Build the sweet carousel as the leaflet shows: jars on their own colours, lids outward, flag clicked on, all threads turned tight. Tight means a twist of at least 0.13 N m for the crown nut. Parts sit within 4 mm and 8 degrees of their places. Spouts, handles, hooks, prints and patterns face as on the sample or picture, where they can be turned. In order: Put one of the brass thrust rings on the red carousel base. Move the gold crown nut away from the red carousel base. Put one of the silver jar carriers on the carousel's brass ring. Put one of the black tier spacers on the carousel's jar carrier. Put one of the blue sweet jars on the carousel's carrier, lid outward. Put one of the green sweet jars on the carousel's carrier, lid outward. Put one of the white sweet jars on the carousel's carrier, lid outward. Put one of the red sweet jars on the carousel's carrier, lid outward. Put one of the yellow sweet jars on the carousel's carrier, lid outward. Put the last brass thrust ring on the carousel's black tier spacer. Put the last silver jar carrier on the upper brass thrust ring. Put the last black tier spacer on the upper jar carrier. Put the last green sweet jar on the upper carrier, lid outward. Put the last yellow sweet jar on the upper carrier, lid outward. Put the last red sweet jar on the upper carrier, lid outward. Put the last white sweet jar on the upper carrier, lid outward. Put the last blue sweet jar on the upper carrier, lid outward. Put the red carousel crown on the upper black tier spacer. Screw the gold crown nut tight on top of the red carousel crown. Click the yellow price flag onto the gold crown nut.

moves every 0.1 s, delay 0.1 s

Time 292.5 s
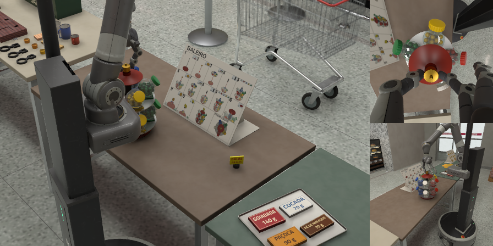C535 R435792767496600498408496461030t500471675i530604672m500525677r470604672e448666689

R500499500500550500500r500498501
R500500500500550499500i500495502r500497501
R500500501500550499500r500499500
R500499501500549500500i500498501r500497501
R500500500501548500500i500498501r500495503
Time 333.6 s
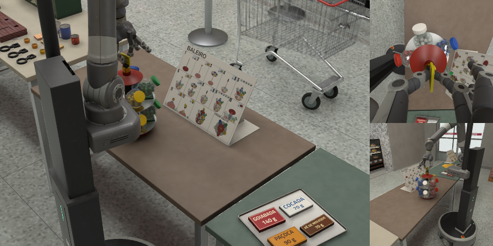C535 R435784767506599508570490571000t500487675i530595676m500510677r470608670e431661679

R500498500t500498500m500502500
Rt500497499m500503499
Rt500493499i500509496m500509499r500505497
Rt500485499i500517491m500514500r500507495
Rt500489501i500517490
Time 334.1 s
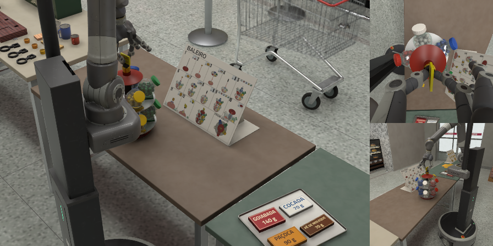C535 R435783768506599509570490571013t500480675i530600674m500517677r470610669e431661678

Ri500516489m500507501r500506496
Ri500514490r500506495
Ri500511492
Rr500505496
Ri500502498r500505496
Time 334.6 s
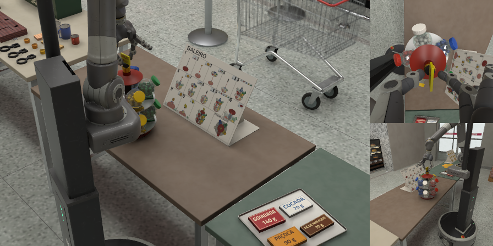C535 R435783768506599509570490571031t500471676i530623658m500526678r470616664e431661678

Rr500505496
Ri500502498r500505495
Ri500503497r500505496
Rr500505496
R500500499
Rr500503497
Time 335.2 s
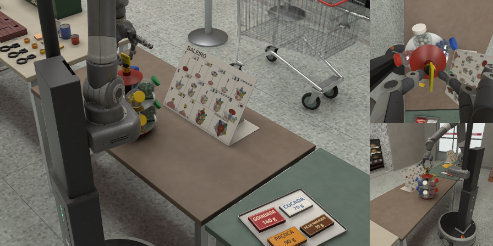C535 R435783767506599509570490571031t500471676i530622659m500526678r470623658e431661678

Rr500501499
hold
hold
R500494500
R500487500
R496477501
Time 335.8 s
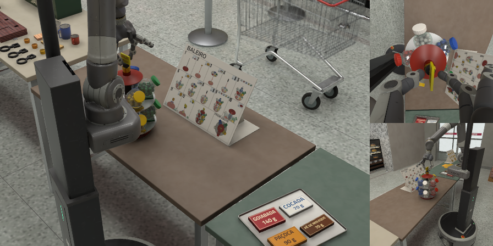C535 R435781767506599509570489571031t500471676i530622659m500526678r470625657e430660677

R489469502
R475468504
R462472507
R453475509
R450476510
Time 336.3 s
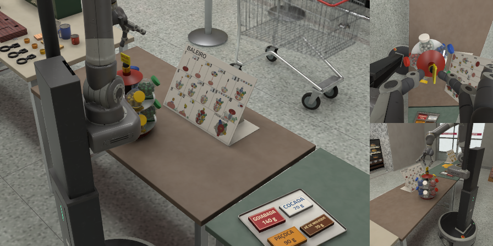C535 R422766770506599509570489570031t500471676i530622659m500526678r470625657e426660673

R454479508
R463483506
R475488505
R485493503
R493497501
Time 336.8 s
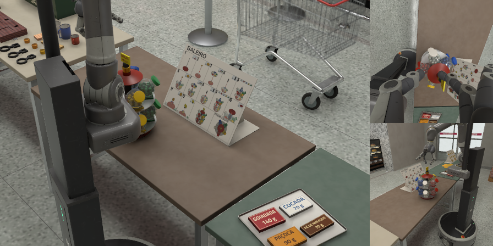C535 R402756773507599509570489571031t500471676i530622659m500526678r470625657e426660677

hold
hold
hold
hold
hold
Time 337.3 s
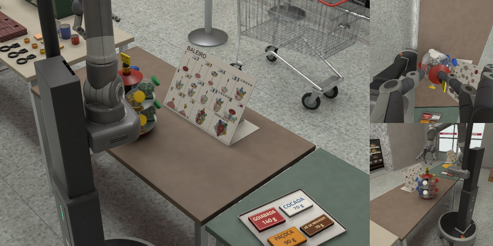C535 R400756774506599509570490571031t500471676i530622659m500526678r470625657e426660677

hold
hold
hold
hold
hold
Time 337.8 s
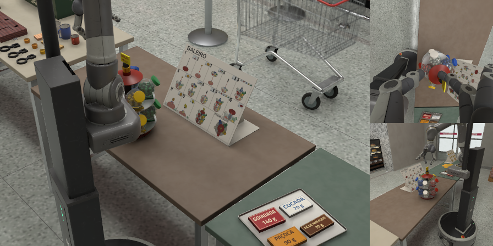C535 R400756774506599509570490571031t500471676i530622659m500526678r470625657e426660677

done
